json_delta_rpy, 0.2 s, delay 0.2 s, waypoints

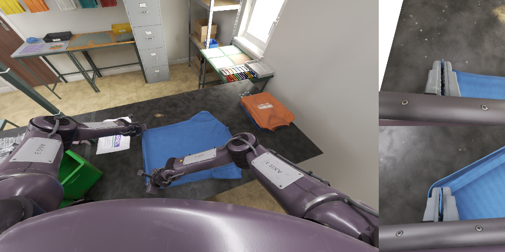R 268 241 45, 3 53 -85, 100 -6 0, 3. L 624 391 43, 57 18 -81, 36 -93 5, 3. Base. Head 4 54. Camera 130 9 799, 58 4 -81, 7 -100 0

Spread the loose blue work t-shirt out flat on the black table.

{"right": {"position": {"x": -4.1, "y": 2.6, "z": -4.3}, "rotation": {"roll": 0.2, "pitch": -0.1, "yaw": 0.1}, "grip": 0.00}, "left": {"position": {"x": -0.9, "y": 2.7, "z": -4.0}, "rotation": {"roll": 0.1, "pitch": -0.1, "yaw": 0.1}, "grip": 0.00}, "base": {"forward": 0.0, "left": 0.3, "turn_left": 0.0}, "head": {"pan": -0.1, "tilt": -0.7}}
